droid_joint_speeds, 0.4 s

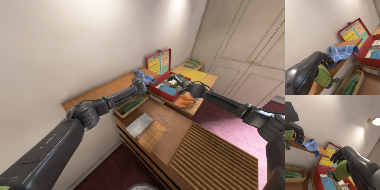R joints 69 56 -76 87 16 -13 70, 679 -259 1065, 62 28 -73, 72 16 68, 29, tips 15 25 124, 21 69 125, 4 69 125, -13 69 121, -28 72 109. L joints 76 -1 -81 55 10 -59 84, 726 -47 1027, 50 -7 -86, -86 -14 -49, 54, tips 15 -14 124, 21 -82 125, 4 -85 125, -13 -81 122, -28 -81 109. Torso joints 471. Base. Head -5 40. Camera 110 -10 1449, 76 -6 -65, -9 -100 0

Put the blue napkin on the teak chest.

[0.00, 0.00, 0.00, 0.00, 0.00, 0.00, 0.00, 0.69, 0.000, 0.000, 0.000, 0.000, 0.000, 0.000, 0.000, 0.000, 0.000, 0.000, 0.000, 0.000, 0.000, 0.000, 0.000, -0.05, 0.03, -0.05, 0.14, -0.20, -0.11, 0.16, 0.52, 0.000, -0.009, 0.000, 0.000, 0.006, 0.000, 0.000, 0.007, 0.000, 0.000, 0.004, 0.001, 0.001, 0.007, 0.000, 0.000, 0.000, 0.000, 0.000, 0.00, 0.00]
